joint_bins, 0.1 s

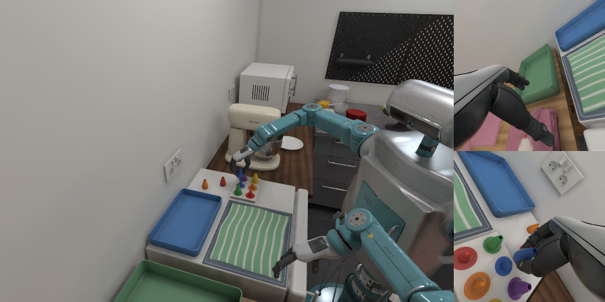R joints 82 80 -84 107 63 -50 37, 508 -415 97, 1 -1 -100, 100 0 1, 21, tips 15 29 124, 21 65 125, 4 64 125. L joints 103 42 -102 138 40 -88 100, 446 130 151, 17 0 -99, -99 0 -17, 96, tips 15 12 123, 21 -106 124, 4 -106 125. Torso joints 302. Base. Camera 700 506 776, -12 -85 -51, -99 12 2

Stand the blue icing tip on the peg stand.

128 129 128 129 127 128 129 16 128 128 128 128 128 128 128 128 128 128 128 128 128 128 128 128 255 128 128 128 128 128 128 128 128 128 128 128 128 128
